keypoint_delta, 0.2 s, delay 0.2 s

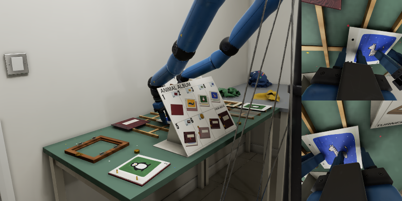R 160 402 1401, -7 99 -14, 68 15 72, 55. L 71 401 1309, 26 96 8, 67 -25 70, 34. Base. Camera 433, -1 21 98, 100 5 0

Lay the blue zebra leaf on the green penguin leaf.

R475470493500499502497500493 L476469498498500497503498505 B500500500
